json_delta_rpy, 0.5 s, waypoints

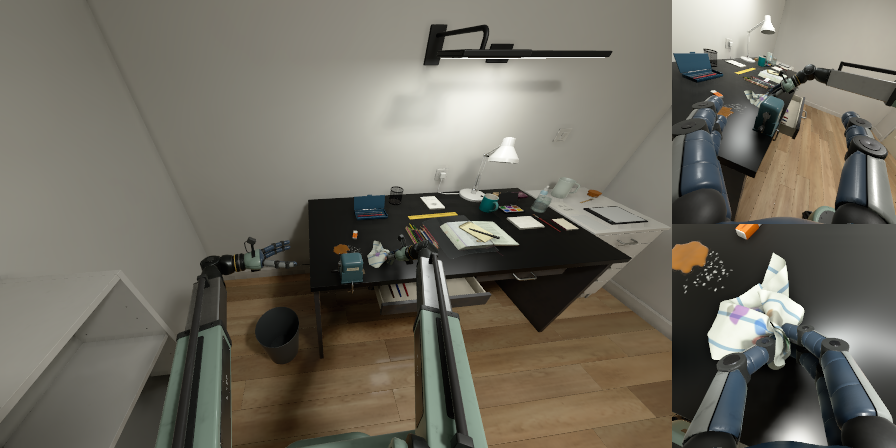R 775 -355 782, 64 24 -72, 35 -94 0, 0, tips 0 -7 147, 12 5 147, -12 5 148. L 641 91 973, 21 -97 -7, -94 -22 25, 126, tips 0 75 145, 12 -74 147, -12 -74 147. Camera 47 -10 1535, 80 -9 -60, -11 -99 0

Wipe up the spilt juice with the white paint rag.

{"right": {"position": {"x": 15.2, "y": 12.2, "z": 65.0}, "rotation": {"roll": -1.8, "pitch": 7.8, "yaw": -11.1}, "thumb": {"thumb_x": 0.0, "thumb_y": 12.6, "thumb_z": -5.8}, "index": {"index_x": 0.0, "index_y": -7.0, "index_z": -3.1}, "middle": {"middle_x": 0.0, "middle_y": -11.9, "middle_z": -5.0}}, "left": {"position": {"x": -0.1, "y": 0.1, "z": 0.1}}}
